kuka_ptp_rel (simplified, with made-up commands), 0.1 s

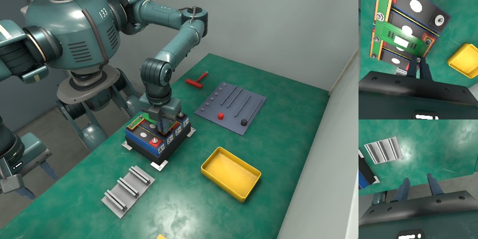R joints 102 75 -90 110 -83 100 -150, 400 -372 992, 0 0 -100, 8 -100 0, 46. L joints 91 8 -90 82 -88 90 2, 458 -35 928, -1 -1 -100, 95 31 -1, 9. Torso joints 351. Base. Camera 791 -312 1425, -47 49 -73, 76 65 -4

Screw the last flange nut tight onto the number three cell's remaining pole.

L: PTP_REL {A1 -0.02, A2 -0.05, A3 0.03, A4 0.15, A5 -0.23, A6 0.09, A7 -11.81}
L: GRIP(0.0)
